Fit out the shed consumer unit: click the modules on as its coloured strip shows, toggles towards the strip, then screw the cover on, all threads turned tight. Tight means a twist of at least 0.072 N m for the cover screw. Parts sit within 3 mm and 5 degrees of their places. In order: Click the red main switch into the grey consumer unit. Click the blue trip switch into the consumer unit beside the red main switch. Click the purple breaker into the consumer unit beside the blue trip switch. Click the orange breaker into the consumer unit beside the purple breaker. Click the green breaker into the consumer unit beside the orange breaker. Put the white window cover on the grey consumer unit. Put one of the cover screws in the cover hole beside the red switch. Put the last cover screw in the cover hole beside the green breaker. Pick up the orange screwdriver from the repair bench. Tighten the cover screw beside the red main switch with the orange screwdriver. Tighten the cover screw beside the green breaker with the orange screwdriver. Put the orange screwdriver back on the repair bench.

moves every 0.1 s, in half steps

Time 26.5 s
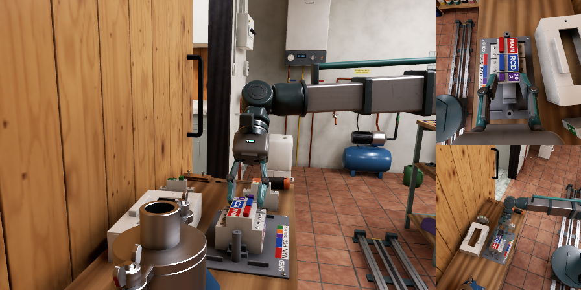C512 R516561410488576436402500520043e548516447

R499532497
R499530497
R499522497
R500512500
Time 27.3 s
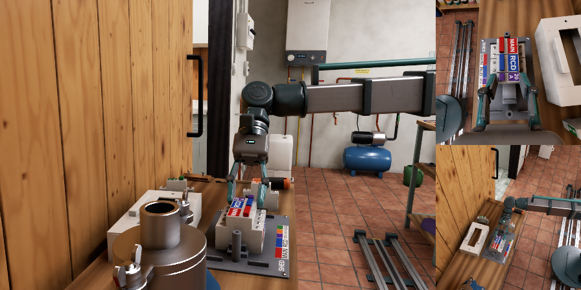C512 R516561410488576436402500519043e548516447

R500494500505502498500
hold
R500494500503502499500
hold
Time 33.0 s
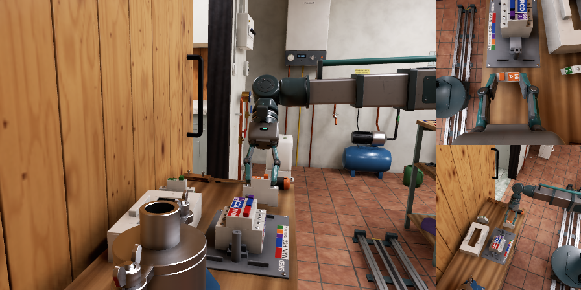C512 R527558441491580440401500515043e557513471

R476410438500504500500
R463412408
R456428391500504500500
R455474388498504499500
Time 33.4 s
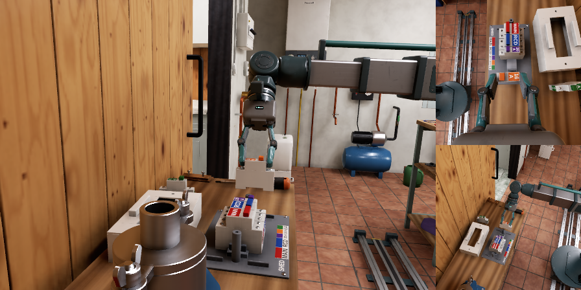C512 R521545427490580441402500517043e553501461

R461520401497504501500
R474552429497504501500
R485560459
R495544483
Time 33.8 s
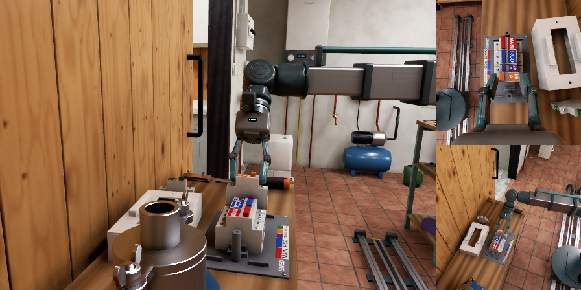C512 R517552416488580441402500519043e549506450

hold
hold
hold
hold
R499506497
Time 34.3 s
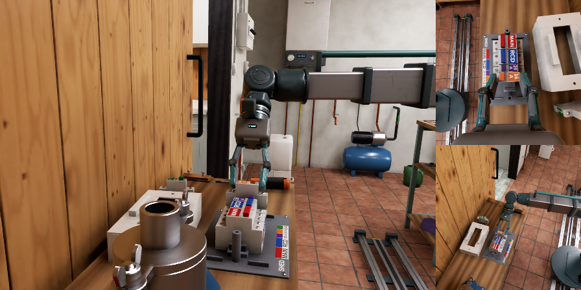C512 R517554416488580441402500520043e549508449

R498514495
R498522495500498500500
R499528496
R499530497
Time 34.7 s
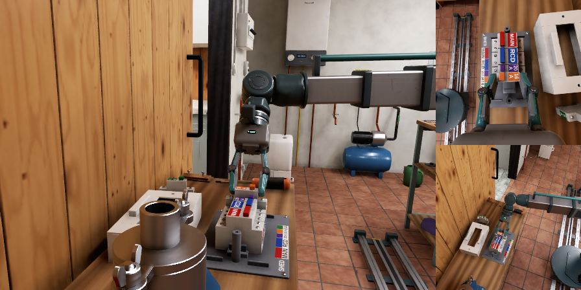C512 R517557415489580441402500519043e548511449

R500530500
R500528500
R500526500
R501526498
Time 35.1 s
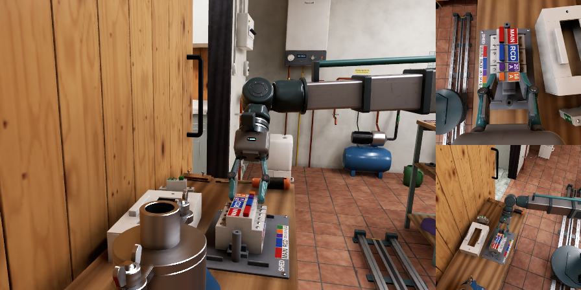C512 R517561415488579440402500519043e548514449

R499532497
R499532497503500497500
hold
R501522498
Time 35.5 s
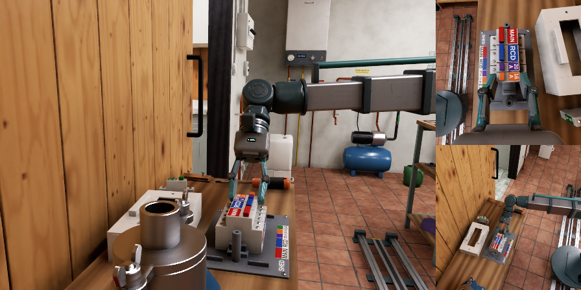C512 R517561415488578439402500519043e548515449

R501512498
R500504500
R500496500
R500494500
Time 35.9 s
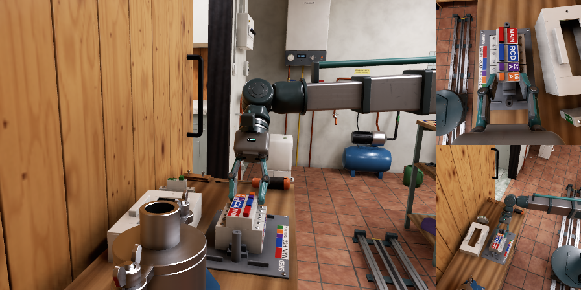C512 R517561415488579440402500519043e548515449

hold
hold
R500500500500500500500
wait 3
R500500500500500500514
hold
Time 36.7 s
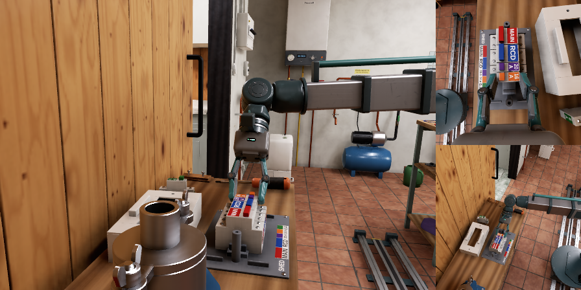C512 R517561415488579440402500519043e548514449

hold
hold
hold
hold
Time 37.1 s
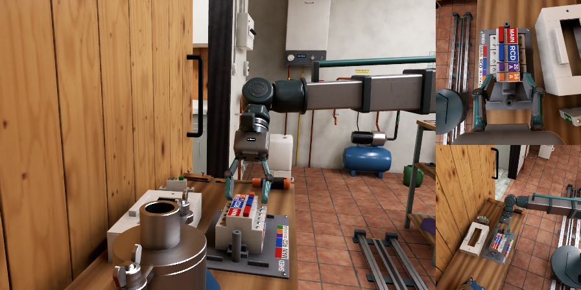C512 R517561415488579440402500519057e548514449

R500498500
R499482504
R494458506
R469450527498496499500
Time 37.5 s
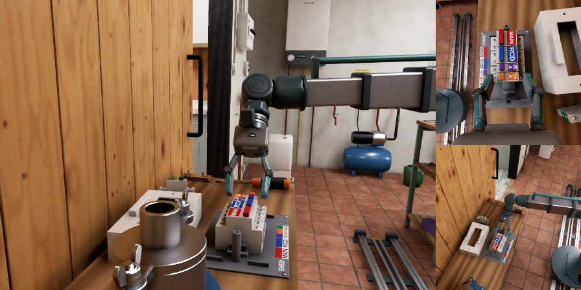C512 R516557416488579440402500519058e548512449

R439456550498494499500
R414474573496490501500
R399486587494490500503
R395494592493490502500
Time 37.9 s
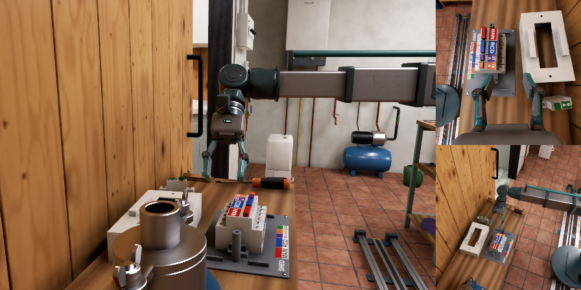C512 R503553426492578438401500514059e535508458

R391498595493490502500
R394500594493488502500
R398498589493488502500
R413500575
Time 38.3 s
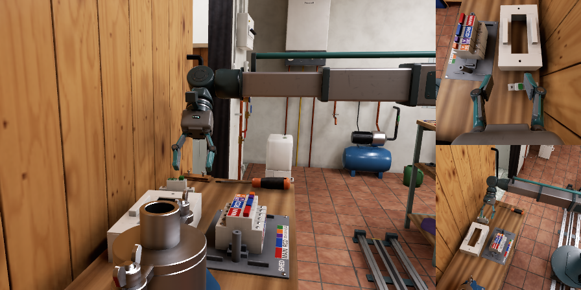C512 R486553441495575434400500508060e516509473

R433500557496494501500
R457500536
hold
hold
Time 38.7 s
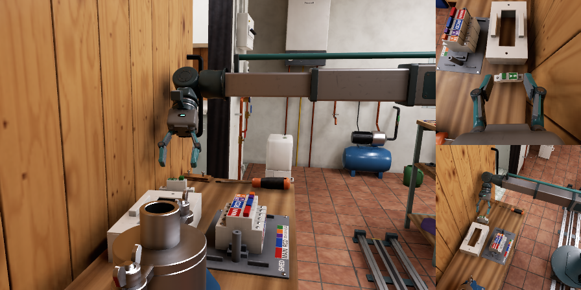C512 R479553447496574433400500506060e506510480

R499500502
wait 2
R499512496
R499526491
R500540487
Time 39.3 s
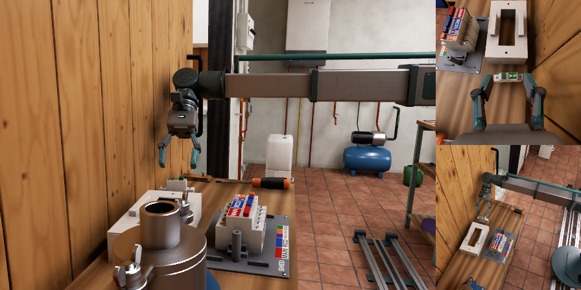C512 R479554446496574433400500506060e506511480

R500548487500498500500
R501546492
R499538496
hold
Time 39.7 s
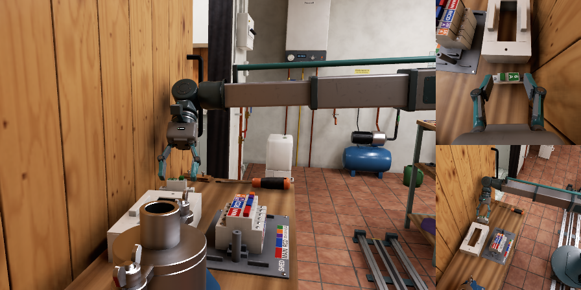C512 R479561445497574433400500505061e505517479

R500512500
hold
R500502500502500501472
hold
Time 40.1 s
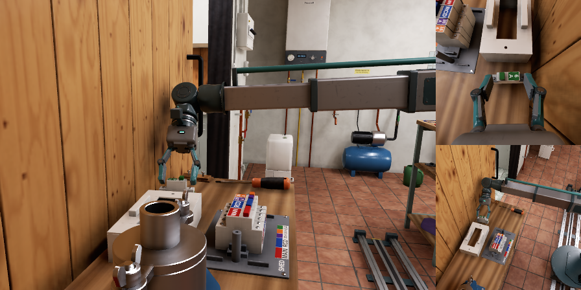C512 R479563445497574433400500505061e505518479

hold
hold
hold
hold
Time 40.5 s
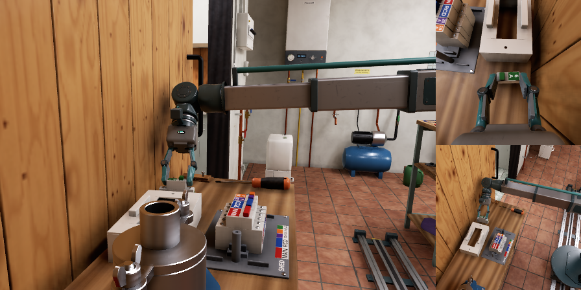C512 R479563445496575434400500505044e506518478

hold
hold
hold
hold
R503480499
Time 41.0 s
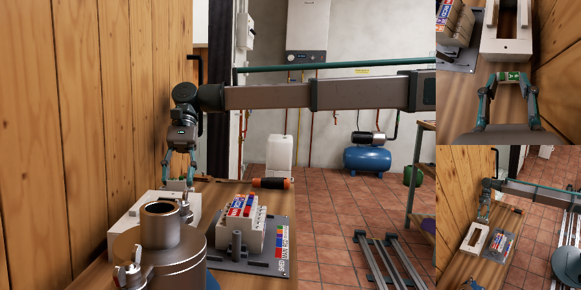C512 R479563445496575434400500505043e506518478

R511460493500502500500
R537442479500504500500
R565438462500508500500
R589440447498510499500
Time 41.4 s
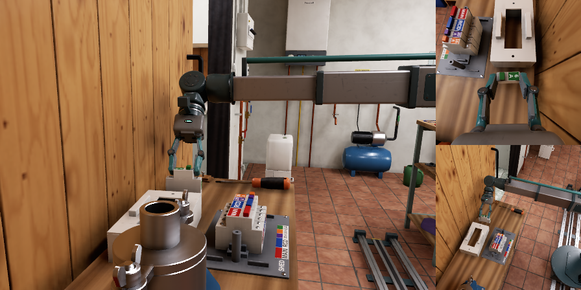C512 R485554441495575434400500508043e511512476

R603446439498510499500
R610450437498510499500
R610452436500510500500
R611456434500512500500
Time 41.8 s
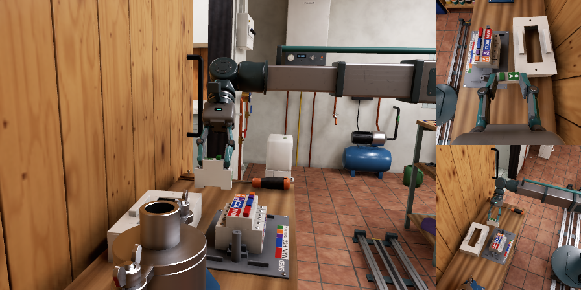C512 R502546431491575434401500514043e530505467

R608468435500512500500
R591504441500510500500
R569544450
R540566466
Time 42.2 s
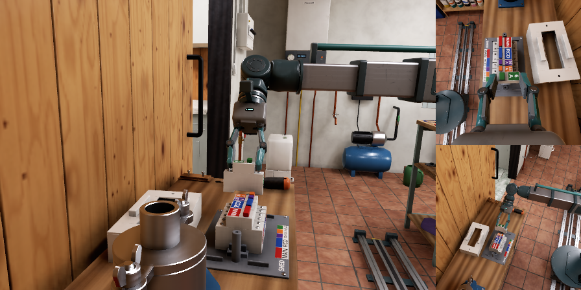C512 R517547422487575435402500519043e548504458

R516562478
R505540491
R501520498
hold
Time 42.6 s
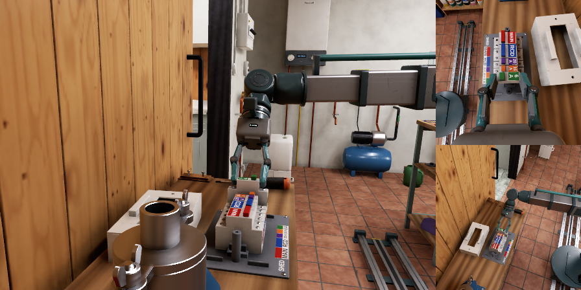C512 R518554421487575435402500519043e550510456

hold
hold
R499506497498502499500
R498514493
R498522493
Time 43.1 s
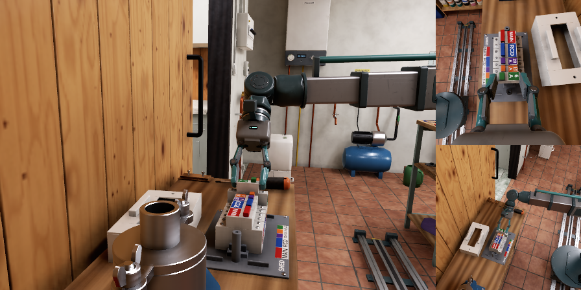C512 R518555420487575435402500520043e550511456

R499526496
R500528500
R500530500
R500530500
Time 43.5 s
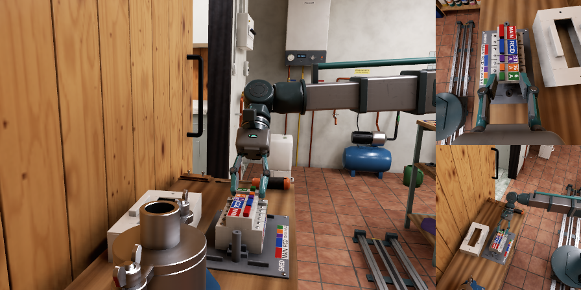C512 R518560420487574434402500520043e550515455

R500528500
R501524498
R499532497
hold
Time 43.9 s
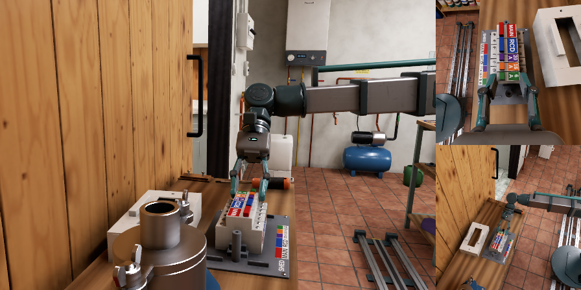C512 R518561420486573433402500520043e550517456

hold
R499522497
R501512498
R500504500
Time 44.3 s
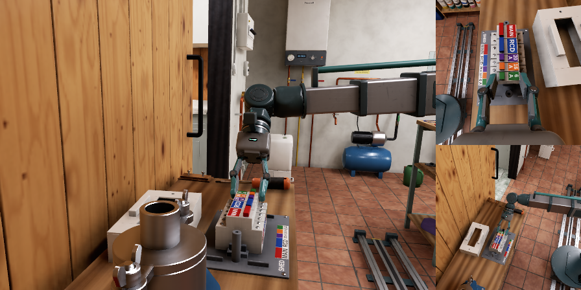C512 R518561420486573433402500520043e550518456

R500496500
R500494500
hold
hold
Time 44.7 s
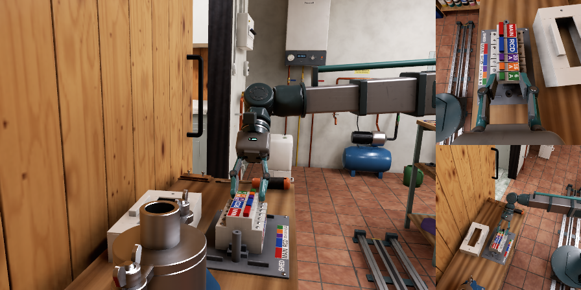C512 R518561420487574434402500520043e550517456

R500500500500500500500
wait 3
R500500500500500500514
hold
hold
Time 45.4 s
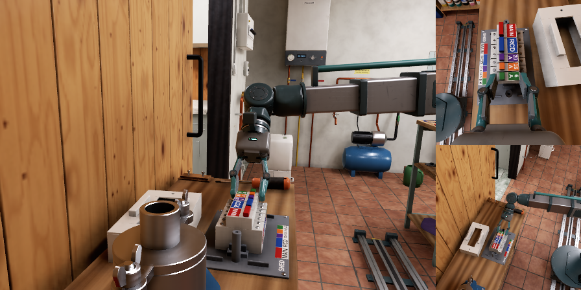C512 R518561420487574434402500520046e550517456

hold
hold
hold
R500498500
R500482500503500499500
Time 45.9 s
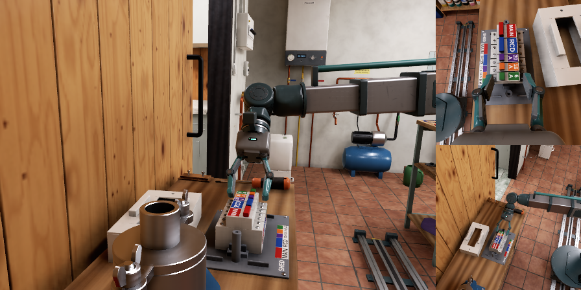C512 R518561420487574434402500520057e550517456

R496458499503500499508
R472444490
R442442477500498500517
R408462465500496500500
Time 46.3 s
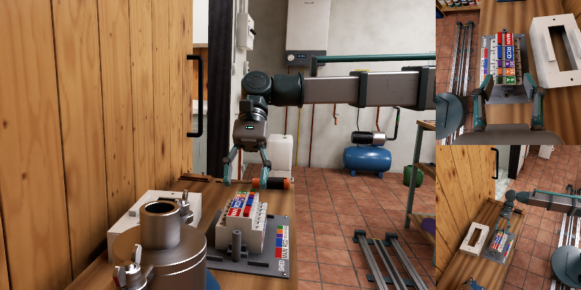C512 R514554418487575435402500520063e547510454

R388488458500494500521
R376508453500494500500
R373518452498494499510
R375522451497494501500
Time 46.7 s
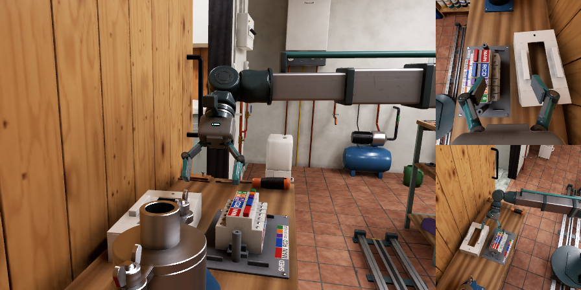C512 R496553411489575435401500516089e527510448

R379522452497494501507
R397518461
R422514470500496500500
R452508481
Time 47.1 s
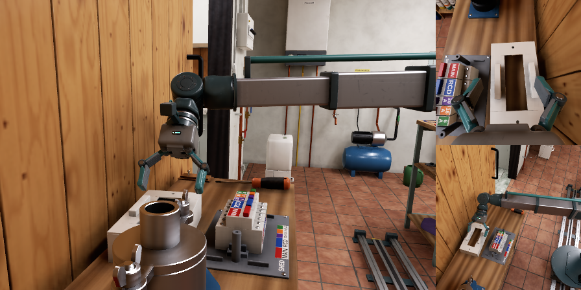C512 R479556404491574433401500513096e509513443

hold
hold
hold
hold
R500508500499500502500
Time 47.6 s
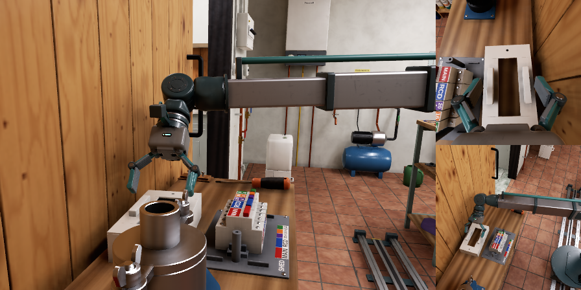C512 R476556403492574434401500513096e505513441

R502516501
R502524501
R502524501
R500524500
